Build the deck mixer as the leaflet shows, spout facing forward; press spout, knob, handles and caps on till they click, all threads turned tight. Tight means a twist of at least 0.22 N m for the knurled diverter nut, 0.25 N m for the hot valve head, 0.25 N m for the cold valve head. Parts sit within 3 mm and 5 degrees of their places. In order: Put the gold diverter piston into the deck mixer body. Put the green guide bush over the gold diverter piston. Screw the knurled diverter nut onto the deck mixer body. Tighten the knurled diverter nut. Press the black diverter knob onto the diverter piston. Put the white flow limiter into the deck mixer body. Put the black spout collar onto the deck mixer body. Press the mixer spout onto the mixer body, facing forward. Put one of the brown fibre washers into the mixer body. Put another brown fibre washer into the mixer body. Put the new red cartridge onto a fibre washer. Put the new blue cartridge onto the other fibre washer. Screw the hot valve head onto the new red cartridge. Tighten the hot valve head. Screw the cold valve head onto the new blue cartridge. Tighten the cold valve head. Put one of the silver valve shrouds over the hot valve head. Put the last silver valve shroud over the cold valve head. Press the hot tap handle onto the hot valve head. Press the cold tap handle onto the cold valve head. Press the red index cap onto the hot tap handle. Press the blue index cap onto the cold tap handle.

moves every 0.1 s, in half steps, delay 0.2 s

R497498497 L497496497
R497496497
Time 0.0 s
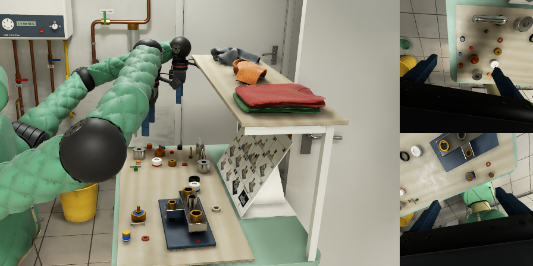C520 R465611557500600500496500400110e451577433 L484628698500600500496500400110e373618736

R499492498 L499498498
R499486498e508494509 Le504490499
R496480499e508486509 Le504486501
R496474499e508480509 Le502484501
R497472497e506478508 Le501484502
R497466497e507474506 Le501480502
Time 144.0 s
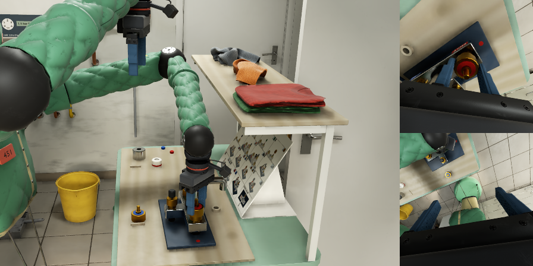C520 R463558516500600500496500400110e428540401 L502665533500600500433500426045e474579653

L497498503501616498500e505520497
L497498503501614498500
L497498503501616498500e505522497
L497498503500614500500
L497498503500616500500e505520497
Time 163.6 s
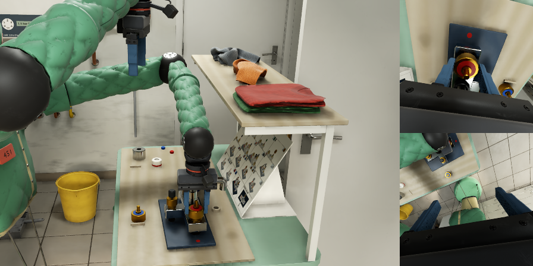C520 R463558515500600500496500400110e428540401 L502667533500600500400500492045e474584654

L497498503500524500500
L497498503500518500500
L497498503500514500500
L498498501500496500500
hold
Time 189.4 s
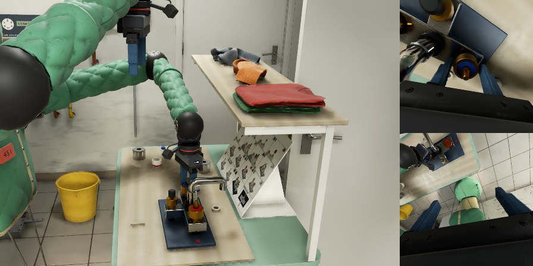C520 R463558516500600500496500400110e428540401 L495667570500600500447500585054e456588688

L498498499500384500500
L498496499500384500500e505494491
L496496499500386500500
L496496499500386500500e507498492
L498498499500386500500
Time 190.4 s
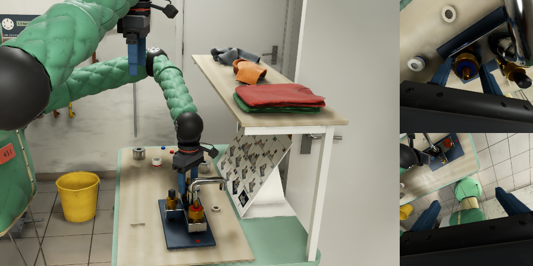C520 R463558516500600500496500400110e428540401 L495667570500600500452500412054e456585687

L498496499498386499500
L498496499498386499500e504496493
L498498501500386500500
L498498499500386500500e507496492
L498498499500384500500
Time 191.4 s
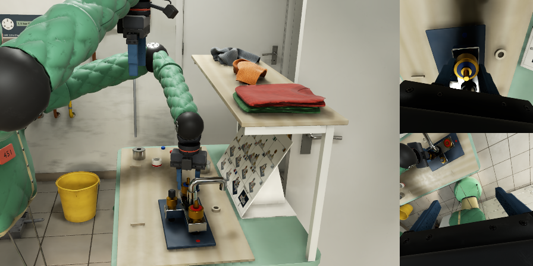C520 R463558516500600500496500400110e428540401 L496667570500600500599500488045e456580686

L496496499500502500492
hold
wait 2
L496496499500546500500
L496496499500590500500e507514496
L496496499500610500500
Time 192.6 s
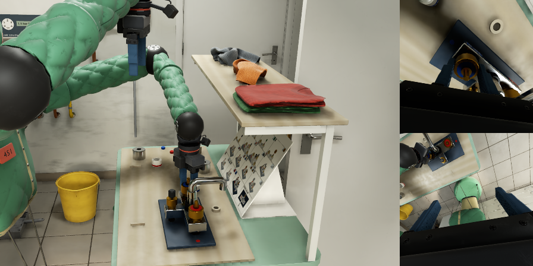C520 R463558516500600500496500400110e428540401 L496667570500600500551500414045e456583687

L496496499500616500500
L496496499500614500500e505510497
L496496499500616500500
L496496499500608500500
L496496499500580500500e505508497
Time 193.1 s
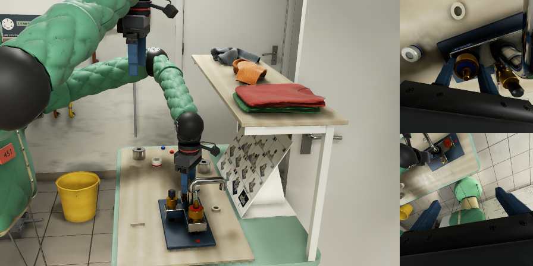C520 R463558516500600500496500400110e428540401 L496667570500600500453500412045e456585687

L496496499500544500500
L496496499500528500500
L496496499500526500500
L496496499500526500500
L496496499500526500500
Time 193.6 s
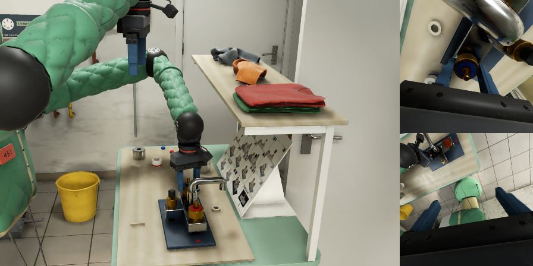C520 R463558516500600500496500400110e428540401 L496667570500600500411500455045e456586687

L496496499500524500500
L496496499500526500500
L496496499500526500500
L498496499500526500500
L498496499500524500500e507502492
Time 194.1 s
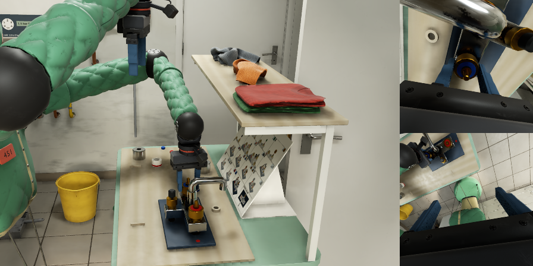C520 R463558516500600500496500400110e428540401 L496667570500600500403500476045e456587687

L498496499500524500500
L498496499500526500500
L498496499500526500500
L498498499500498500500
hold
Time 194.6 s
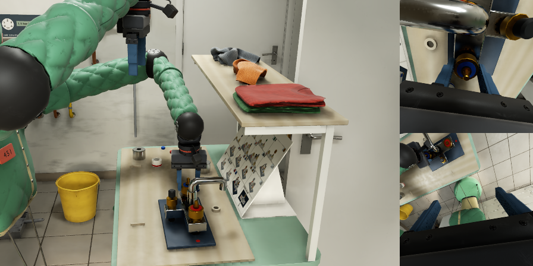C520 R463558516500600500496500400110e428540401 L496667570500600500400500496045e456587687

hold
hold
hold
L498498499500498500510
hold
hold
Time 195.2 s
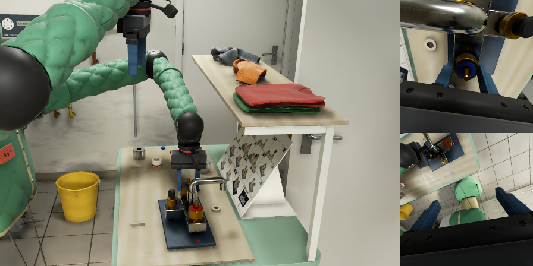C520 R463558516500600500496500400110e428540401 L496667570500600500400500496045e456587688

hold
L498496499
L498482499
L498464499
L498448499e499480496
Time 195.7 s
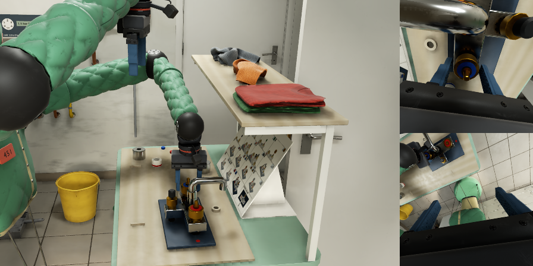C520 R463558516500600500496500400110e428540401 L496666570500600500400500495055e456587688

L498442501500498500513e496474499
L503460534500482500500e482490520
L512488574500462500500e461506549
L517510605500444500500e445516565
L521518614500432500500e440522568
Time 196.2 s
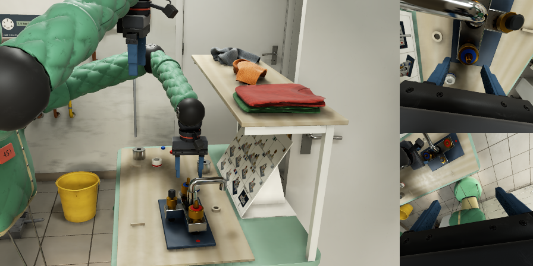C520 R463558516500600500496500400110e428540401 L496657575500600500401500487068e453582690

L520522616500426500500e439526566
L519522612500426500500e444526555
L519522612502426501500e446526551
L520524610502426501500e447520545
L520524610502428499500
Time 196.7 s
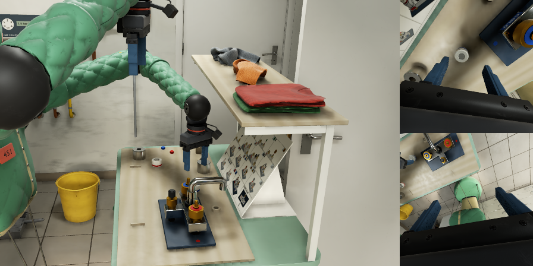C520 R463558516500600500496500400110e428540401 L502662604500600499428499431068e436587708

L518522609501428498500
L518524609500428500500
L518524609500426500500e459520527
L516520594502440501500e467512521
L513514575502458501500e480510513
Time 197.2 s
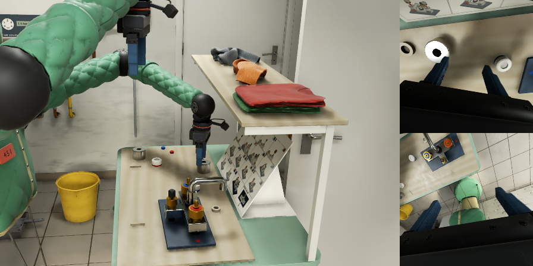C520 R463558516500600500496500400110e428540401 L508670634500600499486499401068e420593721

L506510543502476501500e492510506
L502500515e507502496
hold
hold
L497496497
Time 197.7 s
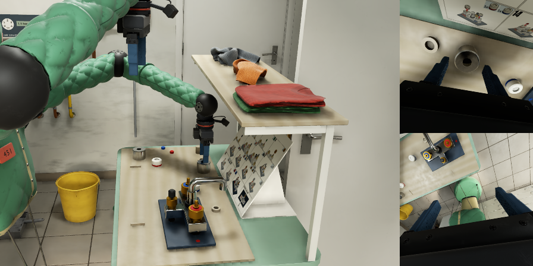C520 R463558516500600500496500400110e428540401 L511673647499600500514500401068e413595725

hold
L497496497
hold
L497496495
L497496497
hold
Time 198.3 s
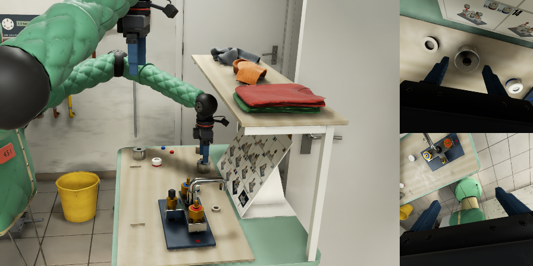C520 R463558516500600500496500400110e428540401 L510673647500600500514500401068e413595725

hold
L497512497
L499530498501500498500
L499540498
L498536499
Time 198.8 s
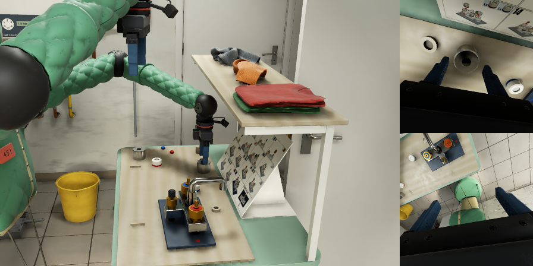C520 R463558516500600500496500400110e428540401 L510675647500600500514500401068e413595725

L498524499
L499510498
L499500498
hold
R497498497 L496496499500500500482
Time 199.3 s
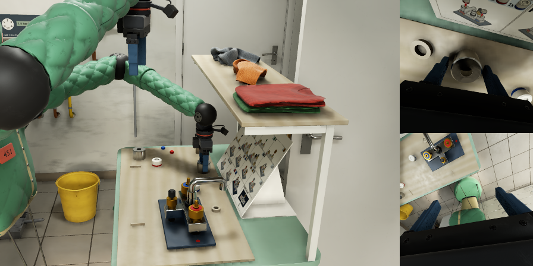C520 R463558516500600500496500400110e428540401 L510683647500600500514500401068e414598725

hold
hold
hold
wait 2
L499480498500500500496
L498466491
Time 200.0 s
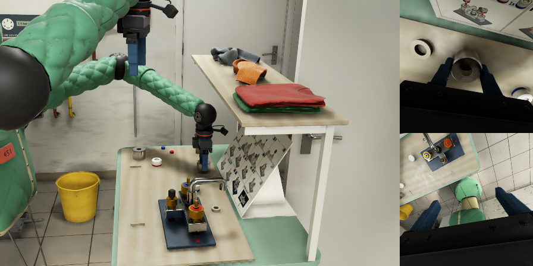C520 R463558516500600500496500400110e428540401 L510683647500600500514500401053e414598725

L493462458e528482483
L485464423e543478475
L481456394e559474463
L479450387e562478460
L477444385e563474456
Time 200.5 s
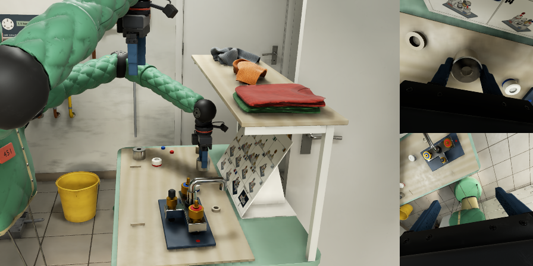C520 R463558516500600500496500400110e428540401 L509676639500600500514500401053e417595723

L476442384e564470452
L474440384e565468448
L475440386e567468442
L476440384e569466437
L476440383e568462432
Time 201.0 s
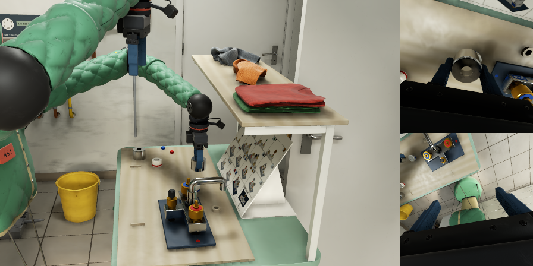C520 R463558516500600500496500400110e428540401 L503662610500600500514500401053e431587712

L476442383e571466423
L478446383e567464422
L480448384e566468417
L481450380e566466409
L485458381e564472404
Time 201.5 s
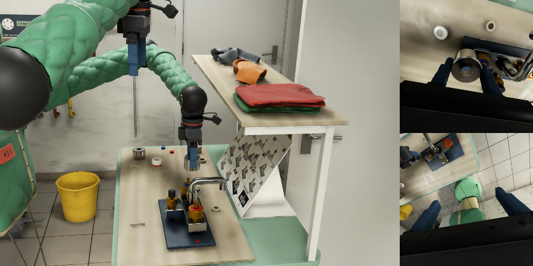C520 R463558516500600500496500400110e428540401 L498648580500600500514500401053e447577695

L490464376e564474396
L499480375e564486389
L510500382e559496390
L521534406
L531554436
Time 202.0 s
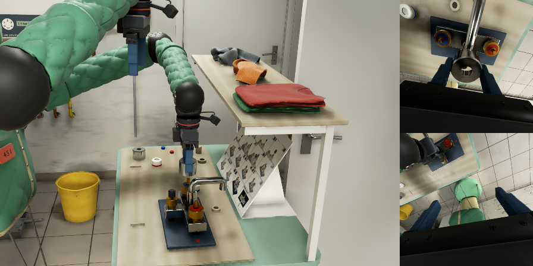C520 R463558516500600500496500400110e428540401 L495639548500600501514501401053e463567669

L529552471
L519534493
L507512504
hold
L498496501
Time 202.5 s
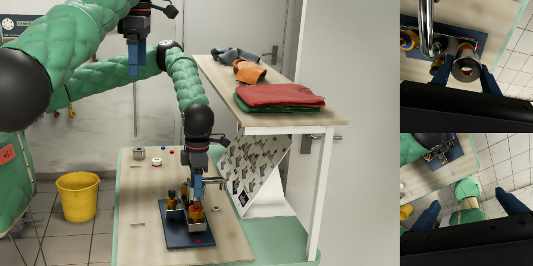C520 R464558515500600500496500400110e428540402 L501650532500600500514500401053e472573654

hold
hold
hold
L499498504
L500498508
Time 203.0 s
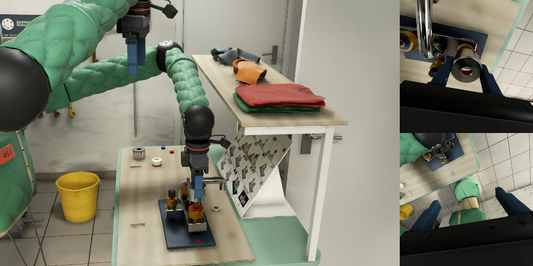C520 R463558515500600500496500400110e428540401 L502650532500600500514500401053e472573653

hold
hold
hold
L498504501
L496512501
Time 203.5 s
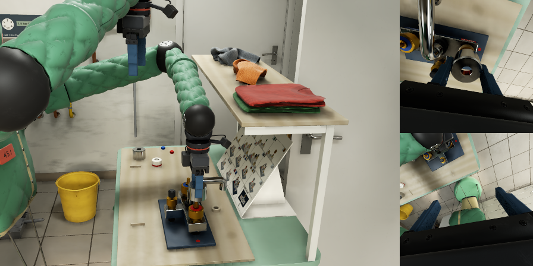C520 R463558516500600500496500400110e428540401 L502650533500600500514500401053e472573654

L496514501
L498512501
L498514501e506512493
L498518501e506512493
L498518501
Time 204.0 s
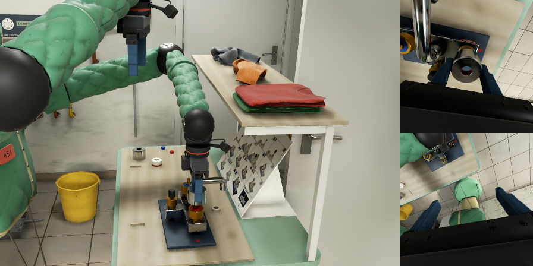C520 R463558515500600500496500400110e428540401 L502654533500600500514500401053e472575654

L497520503
L499514502
L499512502
L498514501
L498518501
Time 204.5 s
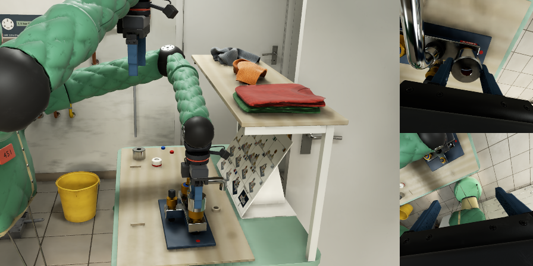C520 R463558515500600500496500400110e428540401 L502659533500600500514500401053e473577653

L498520501
L499520502
L499520504
L499518504
L499514502
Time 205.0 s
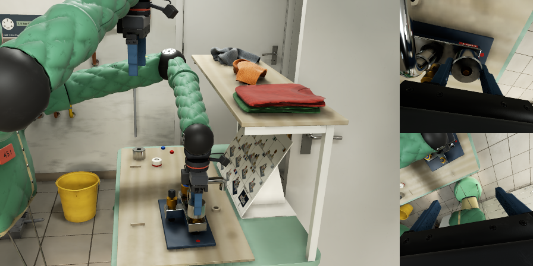C520 R463558515500600500496500400110e428540401 L502664533500600500514500401053e474580653

L499508502
hold
hold
L498498501
hold
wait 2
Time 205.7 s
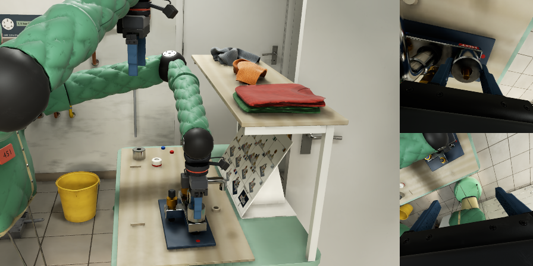C520 R463558515500600500496500400110e428540401 L502667533500600500514500401053e474582653

hold
L499496502500500500510
hold
hold
hold
L497494503
